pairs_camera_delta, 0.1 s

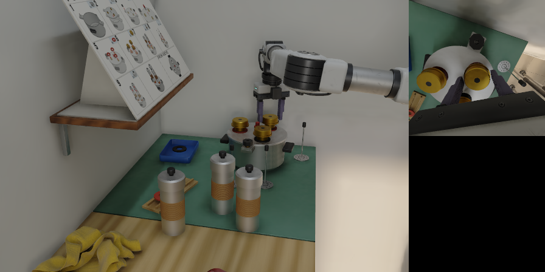R 222 -64 1421, 1 92 39, 96 -12 25, 61. Base. Camera 633, -1 -92 -38

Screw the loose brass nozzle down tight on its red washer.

position x=+0 y=+0 z=+0 rotation rx=-0.4 ry=-29.2 rz=-12.3 | base forward=+0 left=+0 turn_left=+0.0
